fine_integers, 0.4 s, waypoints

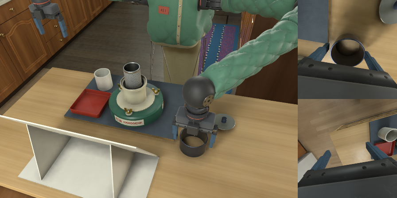R 653 -387 224, 0 0 -100, 0 100 0, 110. L 894 282 39, 0 0 -100, 0 100 0, 107. Camera 1367 336 663, -67 -29 -68, -34 94 -6
65298,-38691,22410,-1,-31392,-16,11000,89376,28159,3897,21,-31412,-32,10709

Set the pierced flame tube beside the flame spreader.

65226,-38719,22447,0,-31405,-1,11000,88325,25636,18409,17,-31422,-50,10709
